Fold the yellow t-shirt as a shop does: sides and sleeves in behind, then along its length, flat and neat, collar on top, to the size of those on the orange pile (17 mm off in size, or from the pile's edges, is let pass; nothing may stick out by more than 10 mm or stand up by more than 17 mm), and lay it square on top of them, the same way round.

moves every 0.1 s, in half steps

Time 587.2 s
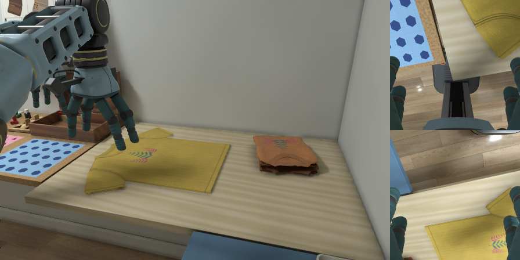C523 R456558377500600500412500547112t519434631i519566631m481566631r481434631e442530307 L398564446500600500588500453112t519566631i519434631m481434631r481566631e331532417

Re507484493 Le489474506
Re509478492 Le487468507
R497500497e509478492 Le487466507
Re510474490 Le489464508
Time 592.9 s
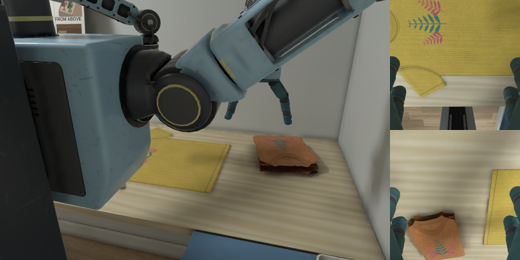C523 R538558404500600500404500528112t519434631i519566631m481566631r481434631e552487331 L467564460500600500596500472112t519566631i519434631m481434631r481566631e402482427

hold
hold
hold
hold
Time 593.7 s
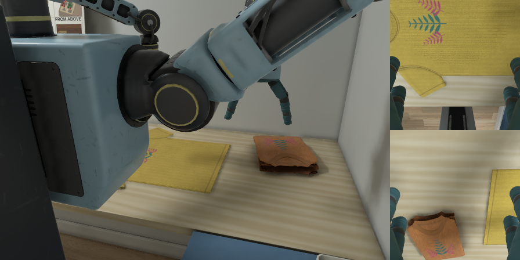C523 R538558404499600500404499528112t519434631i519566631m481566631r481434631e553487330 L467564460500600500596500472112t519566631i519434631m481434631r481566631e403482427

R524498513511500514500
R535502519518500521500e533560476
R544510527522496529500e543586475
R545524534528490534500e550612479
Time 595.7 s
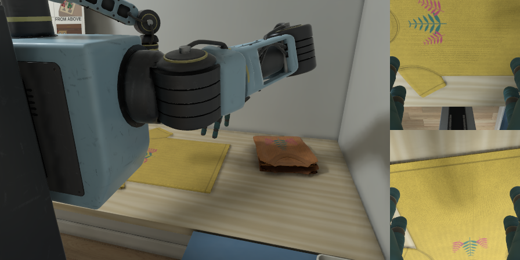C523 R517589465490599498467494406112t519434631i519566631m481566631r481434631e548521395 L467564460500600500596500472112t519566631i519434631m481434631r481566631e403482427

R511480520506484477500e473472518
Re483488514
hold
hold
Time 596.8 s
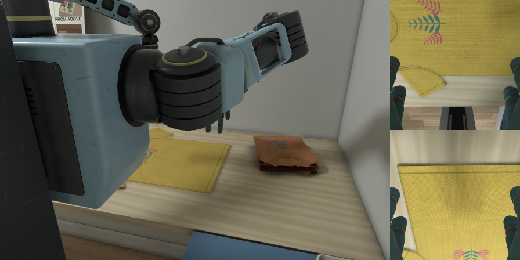C523 R519587468500600500474500404112t519434631i519566631m481566631r481434631e545517397 L467564460500600500596500472112t519566631i519434631m481434631r481566631e403482427

hold
R499500499t500502500i500498500m500498500r500502500 L494500503500494500500t500498500i500502500m500502500r500497500
R500502500t500512500i500488500m500488500r500512500 L491500506500490500500t500488500i500512500m500512500r500488500
R500504503 L487500510500484500500t500488500i500512500m500512500r500488500e491510511
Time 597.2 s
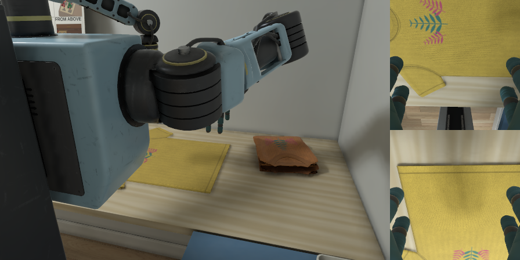C523 R519587468500600500474500404108t519438632i519562632m481562632r481438632e545517397 L466564461500600500597500475108t519562631i519438631m481437631r481562631e402482427

R500506503t500511500i500489500m500489500r500511500 L486500511500482500500t500489500i500511500m500511500r500489500e487514515
R500508503t500511499i500490499m500490499r500510499 L486502514500480500500t500489500i500511500m500511500r500489500e486514517
R500508503t500511500i500489500m500489500r500511500 L484504515500480500500t500489500i500511500m500511500r500489500e487514515
R500510503t500511500i500489500m500489500r500511500 L483504517500478500500t500489500i500511500m500511500r500489500e486516517
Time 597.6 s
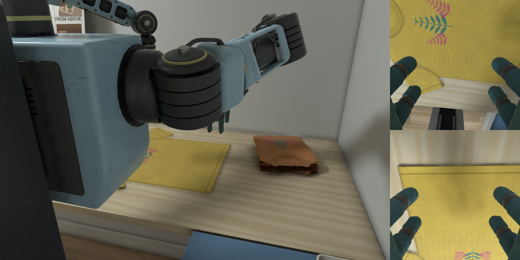C523 R519588469500600500474500404075t519455631i519547631m481547631r481454631e544517398 L464565464500600499599500487075t519545631i519454632m481454632r481546631e400484430

R500512503t500512500i500488500m500488500r500512500 L481504518500476500500t500489500i500511500m500511500r500489500e483520520
R500512503t500512500i500489500m500489500r500511500 L479508521500472500500t500489500i500511500m500511500r500489500e480522522
R500512506501500499500t500505500i500489500m500489500r500511500 L476512524500470500500t500490500i500511500m500511500r500489500e479526524
R500514506t500505500i500495500m500495500r500505500 L473514527501466499500t500495500i500505500m500505500r500495500e477528525
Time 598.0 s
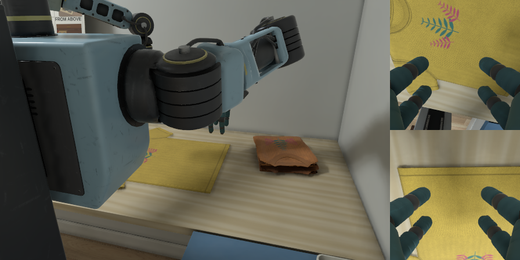C523 R519591470500600500473500404051t519467631i519534631m481534631r481466631e543519399 L461566468500600499600500504050t519532631i519466632m481466632r481534632e396487433

R500516506i500495500m500495500r500505500 L473516529501464499500t500497500i500505500m500505500r500495500e479530524
R500516506t500508499i500489498m500489498r500511498 L470520532501462501500t500496499i500505499m500505499r500495499e479532524
R501518507t500501500i500497500m500497500r500503500 L469524534501460501500t500491498i500512497m500512497r500488497e481534524
R503518509 L469530536500458500500t500501500i500501500m500501500r500499500e481538524
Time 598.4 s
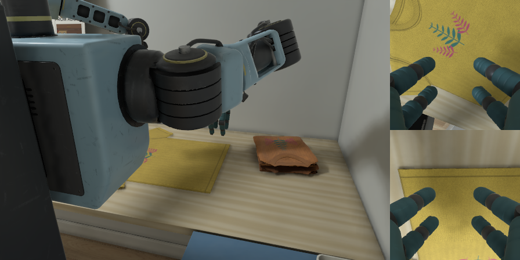C523 R520594472500600500473500404040t519471631i519528631m481528631r481472631e542520400 L456570474500600500596500527036t519525630i519474630m481474630r481526630e392492437

R503518509 L467534538500456500500t500503500e481540524
R501518507i500502500m500502500r500498500 L467538538500454500500i500496501m500496501e481542524
R501520507 L466540539501454501500e483544522
R503520509 L466542539503454500500r500501500e484544521
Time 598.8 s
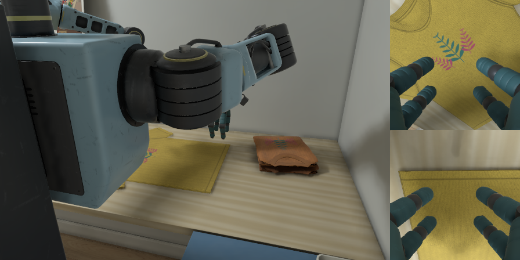C523 R520598473500600500473500404044t519470631i519530631m481530631r481470631e541523401 L450577481500600499585500552043t519530631i519470631m481470631r481530631e389499441

R503520509 L466544539503454500500e484548521
R501518507 L466546539501456499500e486550520
R501518507 L467546538500458500500
R501516507 L469546536500460500500
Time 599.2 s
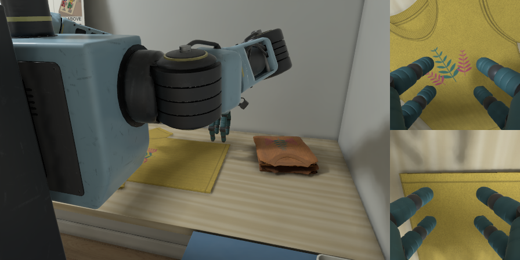C523 R521601475500600500473500404044t519470631i519530631m481530631r481470631e539525403 L445585488500600499569500573044t519530631i519470631m481470631r481530631e386507444

R503516506 L470546535500460500500e500540511
R501516504 L473544532503462500500e500544514
R501514504 L474542531503466500500
R501512504 L477538528501470501500
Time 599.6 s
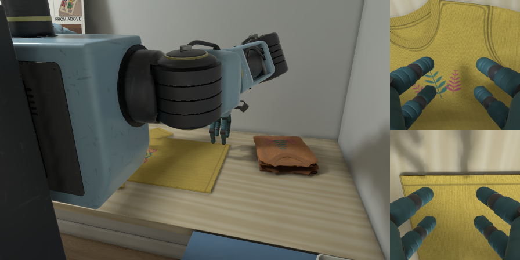C523 R521604477500600500474500404044t519470631i519530631m481530631r481470631e537527404 L440593494500600500551500586044t519530631i519470631m481470631r481530631e385513446

R501512504 L479536524500472500500
R501510504 L481538521500476500500
R500510503 L481542521501478499500
R500508503 L483544520503480500500
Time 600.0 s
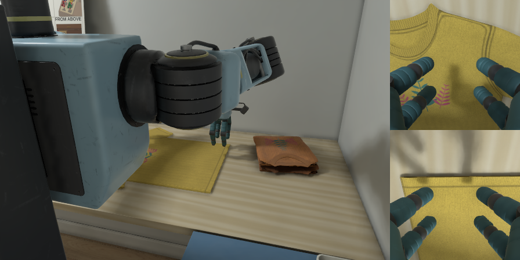C523 R521606478500600500474500404044t519470631i519530631m481530631r481470631e536529405 L438599498500600499539500592044t519530631i519470631m481470631r481530631e386518447

R501508501 L484544518503480500500
R501506501 L487542515500482500500e510546504
R500506500 L487538513500484500500
L491526508
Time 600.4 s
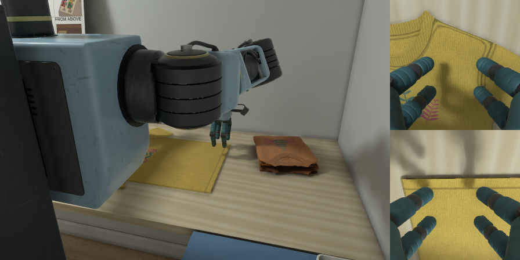C523 R522608478500600500473500404044t519470631i519530631m481530631r481470631e535530406 L435607502500600499528500596044t519530631i519470631m481470631r481530631e387524448

hold
hold
hold
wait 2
L499498496
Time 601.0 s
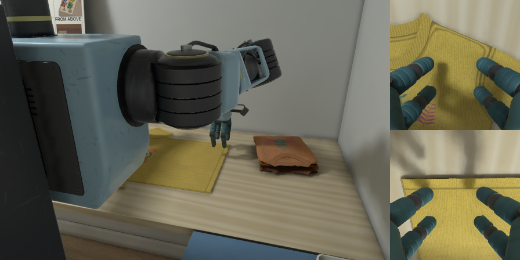C523 R522608479500600500473500404044t519470631i519530631m481530631r481470631e535530406 L435608502500600500527500596044t519530631i519470631m481470631r481530631e387526448

L497496494
hold
hold
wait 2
R499502496 L499502499
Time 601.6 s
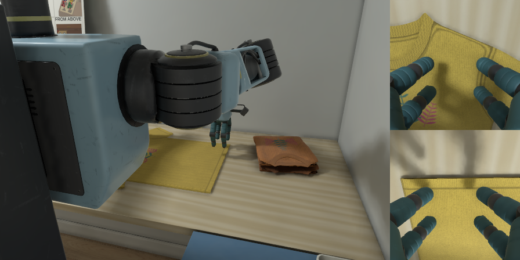C523 R522608479500600500473500404044t519470631i519530631m481530631r481470631e535530406 L435608502500600500527500596044t519530631i519470631m481470631r481530631e387525448

R497504497 L497504497
R494508497 L496508499
R493510499 L494512497
R492514497 L493516499
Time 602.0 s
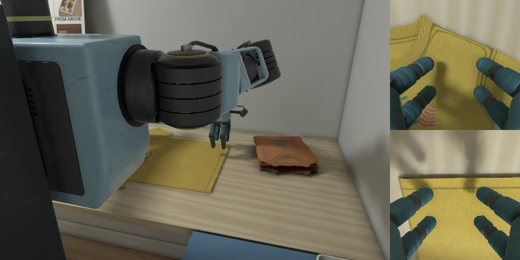C523 R521609479500600500474500404044t519470631i519530631m481530631r481470631e534531406 L434609502500600500527500596044t519530631i519470631m481470631r481530631e387526448

R494518497 L494518497
R494520497 L496518499
R497520497 L499518499
R497518497 L499518499
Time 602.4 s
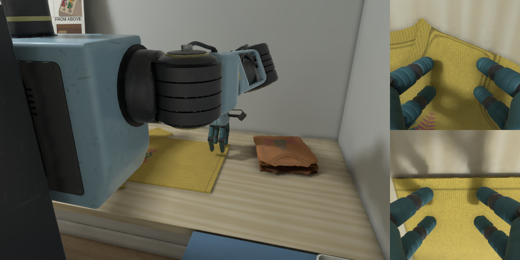C523 R520613479500600500473500404044t519470631i519530631m481530631r481470631e533533406 L434612502500600500527500596044t519530631i519470631m481470631r481530631e387528448

R500514497 L500516497
R500512497 L500512497
R500510497 L500508497
hold
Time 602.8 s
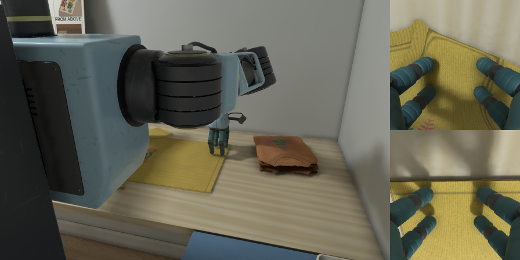C523 R520615479500600500473500404044t519470631i519530631m481530631r481470631e532534407 L434615502500600500527500596044t519530631i519470631m481470631r481530631e388530448

hold
hold
R499500496 L499500496
R500502497 L499502496
L499504499
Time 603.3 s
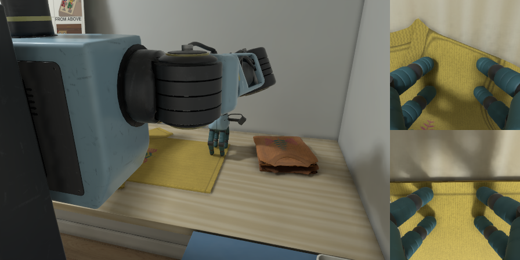C523 R520616479500600500473500404044t519470631i519530631m481530631r481470631e532535407 L434616502500600500527500596044t519530631i519470631m481470631r481530631e388530448

R500502497 L499504499
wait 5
R500500497
hold
hold
hold
R500502497 L500502497
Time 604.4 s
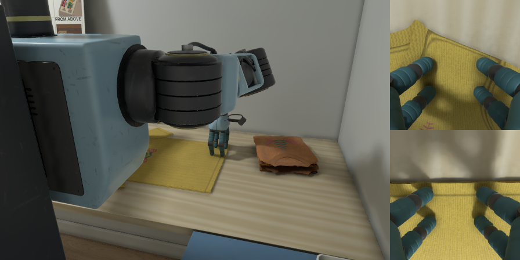C523 R520616479500600500473500404044t519470631i519530631m481530631r481470631e532535407 L434616502500600500527500596044t519530631i519470631m481470631r481530631e388530448

R500504497 L500504497
hold
hold
hold
Rt500506499i500491499m500491499r500509499 Lt500495500i500508499m500508499r500491499
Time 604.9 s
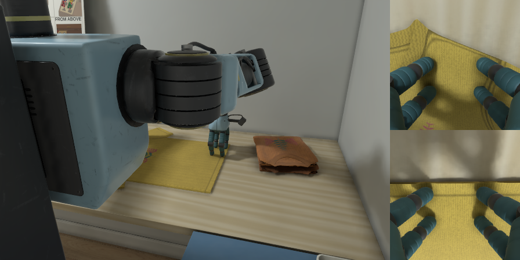C523 R520616479500600500474500404044t519470631i519530631m481530631r481470631e532535407 L434617502500600500527500596043t519530631i519470631m481470631r481530631e389531448

Rt500518495i500473492m500473492r500527492 Lt500483495i500527491m500527491r500473491
Rt500529489i500458480m500458480r500542480 Lt500472489i500542480m500542480r500458480
Rt500526489i500463480m500463480r500537480 Lt500474489i500537480m500537480r500463480
Rt500514494i500481489m500480489r500520489 Lt500488497i500516494m500516493r500484493
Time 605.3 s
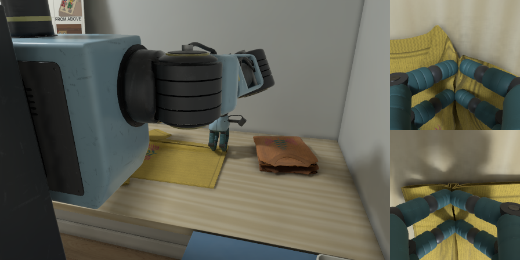C523 R520617479500600500474500404000t519491625i519502622m481505624r481495624e532535407 L434617502500600500527500596000t519512625i519495623m481493625r481508625e389531448

Rt500505499i500493498m500490496r500510496 Lt500495501i500506500m500509498r500491498
Rt500495503i500508505m500504503r500496503 Lt500498502i500501502m500503501r500497501
Rt500488505i500519508m500515506r500485506 Lt500499501i500499502m500501501r500499501
Rt500487505i500521507m500517506r500483506 Lt500500501i500498502m500500501r500500501
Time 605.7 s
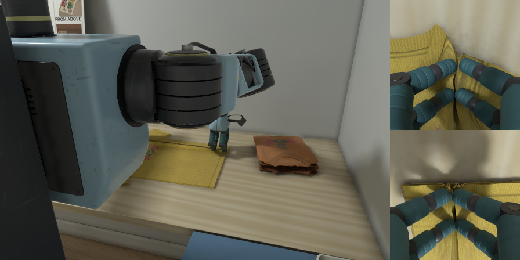C523 R520617479500600500473500404006t519486628i519508626m481509627r481491627e532535407 L434617502500600500527500596002t519512628i519494627m481492627r481508627e389531448

Rt500489504i500519506m500517505r500483505 Lt500501501i500497502m500498502r500502502
Rt500496502i500507503m500507503r500493503 Lt500501501i500497502r500502502
Rt500508498i500487497m500487497r500513497 Lt500502501i500495502m500496502r500504502
Rt500520492i500468486m500469486r500532486 Lt500504501i500493502m500493502r500506502
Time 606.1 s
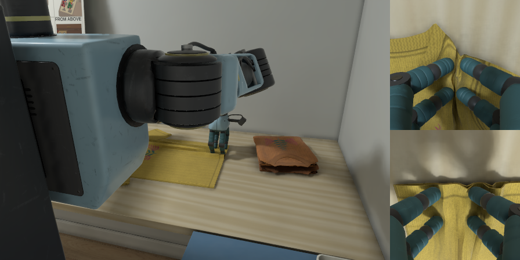C523 R520616479500600500473500404028t519478631i519522631m481522631r481478631e532535407 L434617502500600500527500596005t519513629i519491629m481491629r481510629e389531448

Rt500529485i500458473m500458473r500542473 Lt500505501i500491502m500491502r500508502
Rt500519491i500472483m500472483r500528483 Li500492502m500492502r500507502
Rt500511496i500484492m500481490r500519490 Lt500503502i500493502m500493502r500507502
Rt500510497i500485493m500482491r500518491 Lt500498501i500500501m500501501r500500501
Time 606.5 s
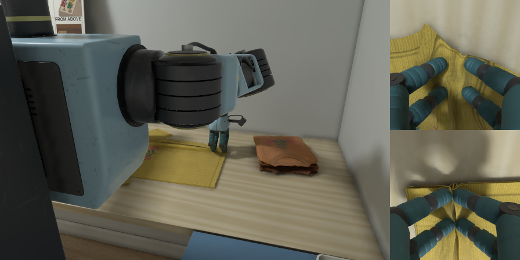C523 R520617479500600500473500404000t519489628i519505626m481508628r481492628e532535407 L434617502500600500527500596018t519518631i519483631m481483631r481517631e389531448

Rt500515493i500478487m500475485r500525485 Lt500490496i500516494m500516494r500484494
Rt500515493i500479487m500476486r500524486 Lt500478489i500533482m500533482r500467482
Rt500514494i500481489m500478488r500522488 Lt500475486i500536476m500536476r500463475
Rt500512495i500483491m500480489r500520489 Lt500484492i500524485m500523486r500476485
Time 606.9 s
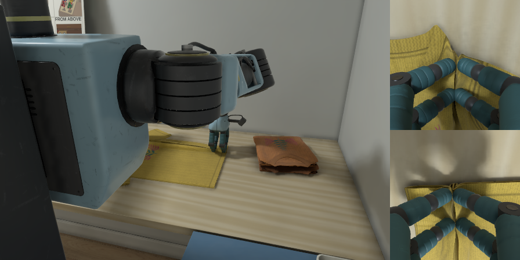C523 R520617479500600500473500404000t519490628i519506627m481508628r481492628e532535407 L434617502500600500527500596000t519510628i519493628m481495627r481505627e389531448

Rt500520490i500473482m500470480r500530480 Lt500479488i500531478m500529480r500471479
Rt500523487i500469477m500466475r500534475 Lt500477487i500533476m500530478r500469477
Rt500523486i500468475m500465474r500535474 Lt500477486i500533475m500531477r500469476
Lm500531476
Rr500535473
Rm500465473
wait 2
R500498497 L500496497
R500494497 L500492497
R500488497 L500488497
R500484497 L500484497
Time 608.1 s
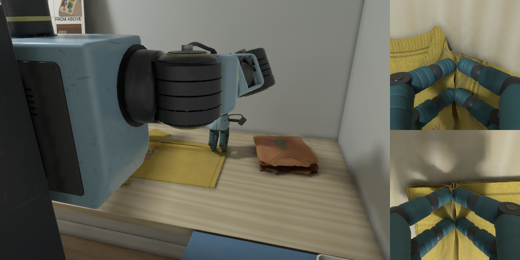C523 R520616479500600500473500404000t519490628i519505627m481508628r481492628e532535407 L434616502500600500527500596000t519510628i519494628m481495627r481505627e388530448

R500478497 L499478496
R499474496 L497474497
R499470496 L497470497
R499468496 L499468499
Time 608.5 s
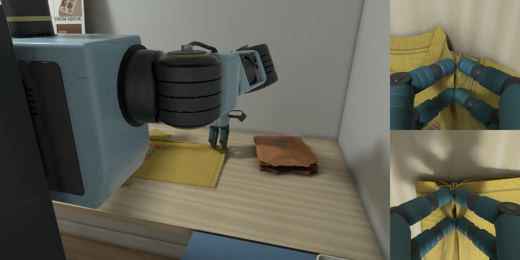C523 R520612478500600500474500404000t519490628i519505627m481508628r481492628e534533406 L434612502500600500527500596000t519510628i519494628m481495627r481505627e387528448

R500466497 L500466497
R500466497 L500464497
R500466497 L500466497
R500468497 L500470497
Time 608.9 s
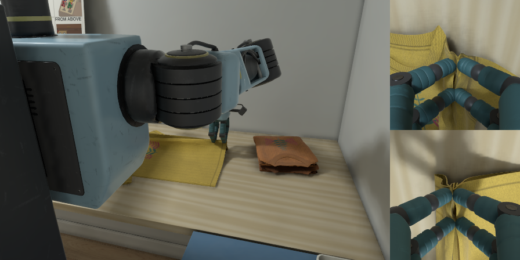C523 R520607479500600500473500404000t519490628i519505627m481508628r481492628e535530406 L434606502500600500527500596000t519510628i519494628m481495627r481505627e386525448

L500478497
R500490497
R500496497
hold
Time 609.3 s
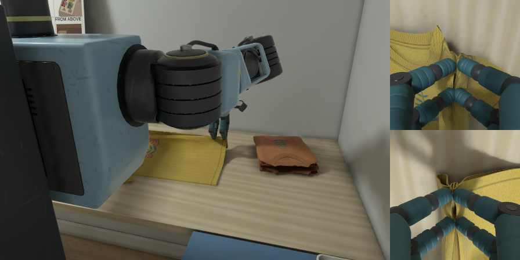C523 R520604479500600500473500404000t519490628i519505627m481508628r481492628e535528405 L434604502500600500527500596000t519510628i519494628m481495627r481505627e385523448

hold
hold
R499488496501500499500 L497488497
R499476496 L497476497503500500500
R500466497504500499500 L499466499504500499500
